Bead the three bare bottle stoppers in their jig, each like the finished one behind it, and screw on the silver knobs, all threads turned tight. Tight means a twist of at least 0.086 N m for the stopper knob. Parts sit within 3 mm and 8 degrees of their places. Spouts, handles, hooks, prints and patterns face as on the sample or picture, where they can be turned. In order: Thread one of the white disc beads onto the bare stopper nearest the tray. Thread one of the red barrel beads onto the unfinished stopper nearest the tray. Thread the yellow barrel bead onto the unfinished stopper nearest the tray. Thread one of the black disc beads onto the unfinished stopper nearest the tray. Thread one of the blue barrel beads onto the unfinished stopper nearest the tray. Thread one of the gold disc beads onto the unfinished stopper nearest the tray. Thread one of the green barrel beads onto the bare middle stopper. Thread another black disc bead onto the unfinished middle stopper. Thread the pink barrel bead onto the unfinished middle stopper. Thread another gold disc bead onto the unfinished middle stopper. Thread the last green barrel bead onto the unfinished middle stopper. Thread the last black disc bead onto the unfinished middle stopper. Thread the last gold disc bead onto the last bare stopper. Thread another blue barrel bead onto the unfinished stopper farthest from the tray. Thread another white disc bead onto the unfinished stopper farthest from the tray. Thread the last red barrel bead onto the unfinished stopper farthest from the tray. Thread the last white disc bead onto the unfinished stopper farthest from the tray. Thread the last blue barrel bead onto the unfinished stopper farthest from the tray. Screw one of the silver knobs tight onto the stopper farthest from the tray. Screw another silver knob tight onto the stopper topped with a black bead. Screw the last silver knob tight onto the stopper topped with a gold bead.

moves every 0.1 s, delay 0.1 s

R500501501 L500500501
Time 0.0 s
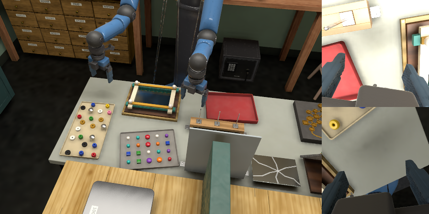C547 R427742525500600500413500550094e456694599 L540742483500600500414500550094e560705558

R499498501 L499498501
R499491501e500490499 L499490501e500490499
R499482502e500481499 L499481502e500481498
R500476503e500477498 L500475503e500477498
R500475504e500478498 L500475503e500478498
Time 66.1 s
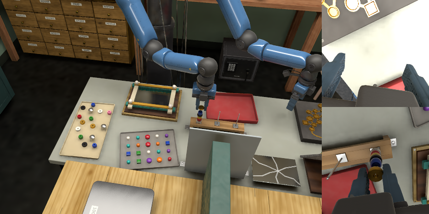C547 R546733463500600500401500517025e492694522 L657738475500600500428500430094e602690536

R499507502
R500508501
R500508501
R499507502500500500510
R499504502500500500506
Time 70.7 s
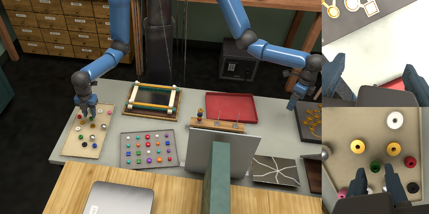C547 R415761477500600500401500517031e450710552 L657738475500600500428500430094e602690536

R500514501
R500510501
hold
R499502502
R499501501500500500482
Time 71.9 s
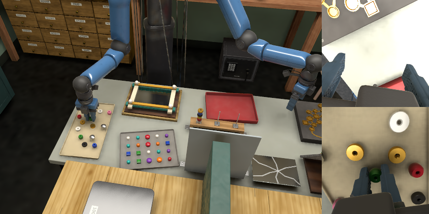C547 R415767477500600500401500517020e450711552 L657738475500600500428500430094e602690536

R504488501
R515481499
R527477498
R537476497
R543477497
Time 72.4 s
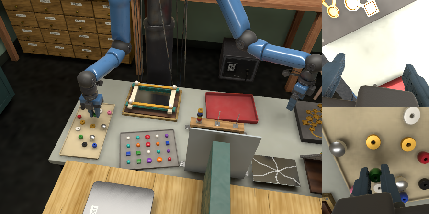C547 R424758476499600500401499517020e452711553 L657738475500600500428500430094e602690536

R547480496
R548482496
R548484496
R549485496499500499500
R550486495497500499500
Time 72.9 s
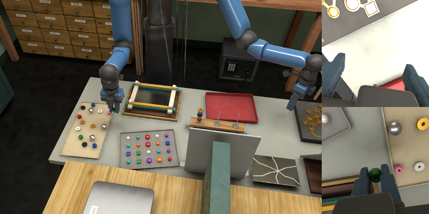C547 R450747474499600500401499517020e454711554 L657738475500600500428500430094e602690536

R550487495496500498500
R551487495495500498500
R551488495496500498500
R550489495496500497500
R550489495497500497500
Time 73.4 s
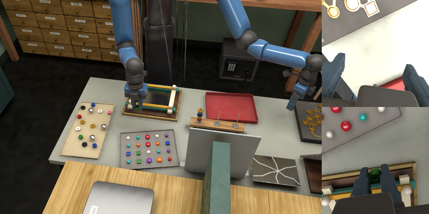C547 R477740470501600493401502517020e457710551 L657738475500600500428500430094e602690536

R551490495498500497500
R551491495498500497500
R551491495499499497500
R551491495
R551492495501500498500
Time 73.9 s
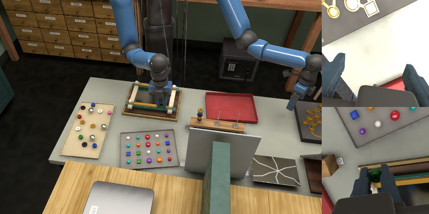C547 R505734467505599490402507516020e464708542 L657738475500600500428500430094e602690536

R551493496502500499500
R551493496502500500500
R551494495503500501500
R551495495505500503500
R550496496506500505500
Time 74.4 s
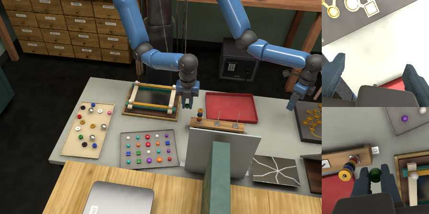C547 R533731464504600495402505517020e480701529 L657738475500600500428500430094e602690536

R550497496504500503500
R550499496
R546501497500500500500
R539503498
R528504498
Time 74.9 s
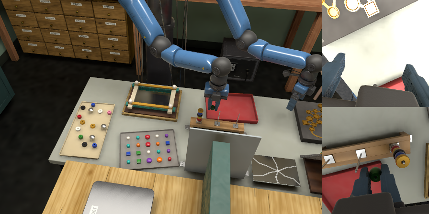C547 R561730461499600500401499517020e501686518 L657738475500600500428500430094e602690536

R516503499
R506502500
R500501501
hold
hold
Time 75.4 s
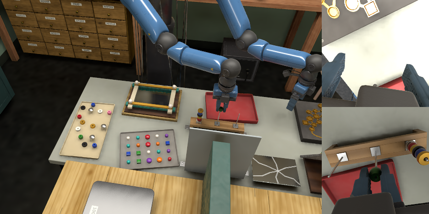C547 R567731460500600500401500517020e507679516 L657738475500600500428500430094e602690536

hold
hold
hold
R498500502
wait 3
R498502501
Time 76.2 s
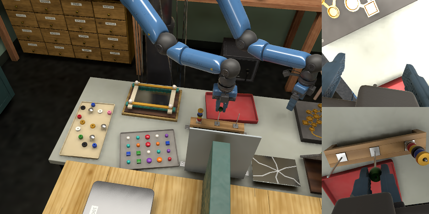C547 R567731460500600500401500517020e506680516 L657738475500600500428500430094e602690536

R498504500
R498506500
R499507501
R499512502
R499517503
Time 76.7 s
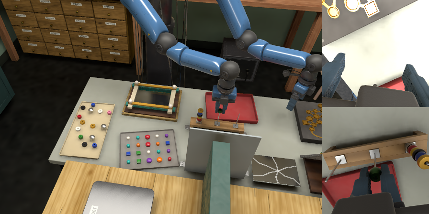C547 R567734459500600500401500517020e506680515 L657738475500600500428500430094e602690536

R498525503
R498530503
R498531503
R498528502
R497519503
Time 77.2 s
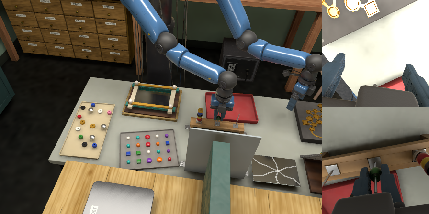C547 R567748459499600500401499517020e507679515 L657738475500600500428500430094e602690536

R497510503500500500514
R497504503
R497500503
hold
hold
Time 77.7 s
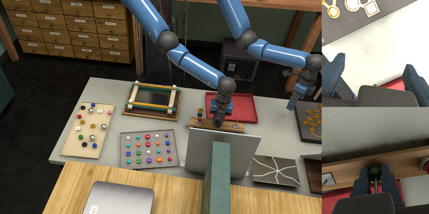C547 R567754459499600500401499517028e508677514 L657738475500600500428500430094e602690536

hold
hold
hold
R496496499
R492493492
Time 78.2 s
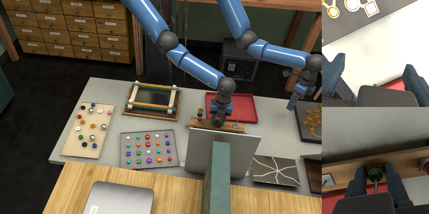C547 R567754459499600500401499517034e508677514 L657738475500600500428500430094e602690536

R484487482
R476483475
R465482475
R456483479
R451486484
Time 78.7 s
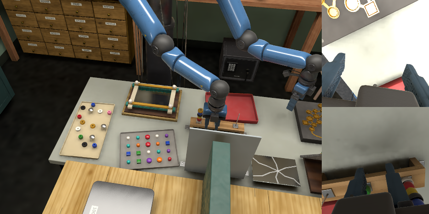C547 R555747447499600500401499517034e503678509 L657738475500600500428500430094e602690536

R449488488
R448490491500500500500
R448492493
R447494495
R447495497
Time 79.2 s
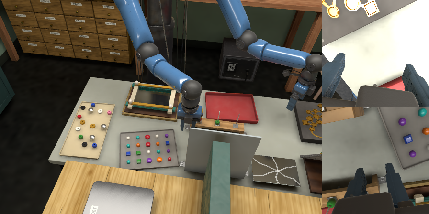C547 R527741440500600500401500517034e486689511 L657738475500600500428500430094e602690536

R447496499
R447497500
R447498500
R447500501
R446501501
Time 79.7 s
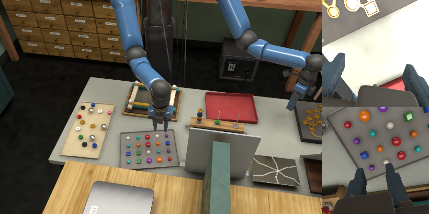C547 R498739439500600500401500517034e472697515 L657738475500600500428500430094e602690536

R447502501
R447503502
R447505503
R447506502
R447507502
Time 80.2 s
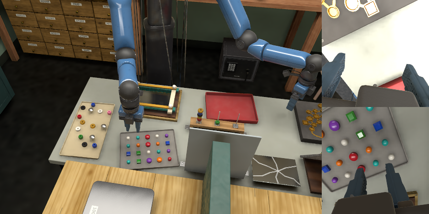C547 R469740439500600500401500517034e460701519 L657738475500600500428500430094e602690536

R447509503
R448511503
R448513502
R449515501
R450518501
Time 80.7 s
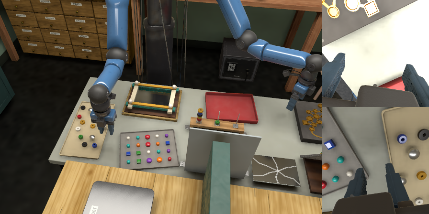C547 R440746440500600501401500517034e450702521 L657738475500600500428500430094e602690536

R452520500
R456521499
R463521499
R474517500
R485511500
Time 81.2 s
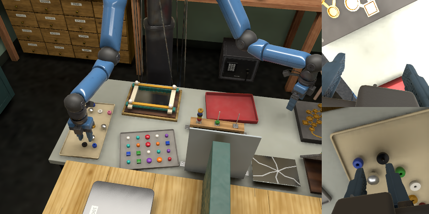C547 R416757439500600501401500517034e441700519 L657738475500600500428500430094e602690536

R493505501
hold
hold
hold
hold
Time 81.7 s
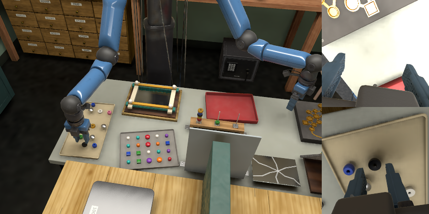C547 R413759439500600500401500517034e439699518 L657738475500600500428500430094e602690536

hold
R501500501
hold
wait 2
R500505502
R500510503
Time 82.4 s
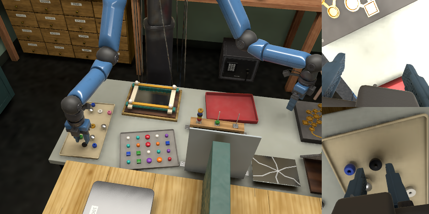C547 R414759439500600500401500517034e440699518 L657738475500600500428500430094e602690536

R500515503
R500517502
R500514502
R500509502
R500505502
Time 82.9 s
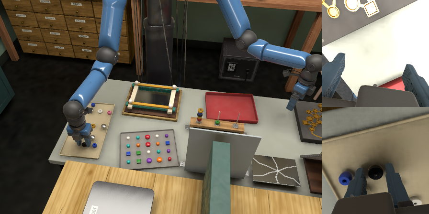C547 R414767439500600501401500517034e440699517 L657738475500600500428500430094e602690536

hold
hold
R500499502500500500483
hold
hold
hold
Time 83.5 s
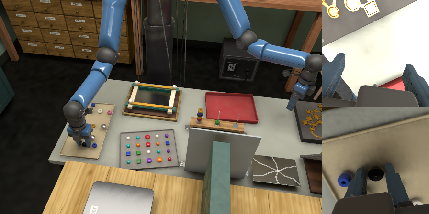C547 R414768439500600500401500517027e439699517 L657738475500600500428500430094e602690536

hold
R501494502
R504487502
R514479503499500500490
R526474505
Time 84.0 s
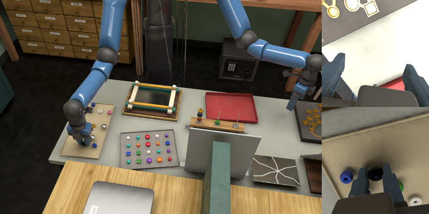C547 R415765439500600500401500517025e440699518 L657738475500600500428500430094e602690536

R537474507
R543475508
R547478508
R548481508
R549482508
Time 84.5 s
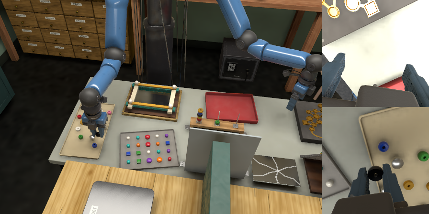C547 R435751442499600499401499517025e448703524 L657738475500600500428500430094e602690536

R549484509
R550485509
R550486509
R550487508499500499500
R550488508498500499500
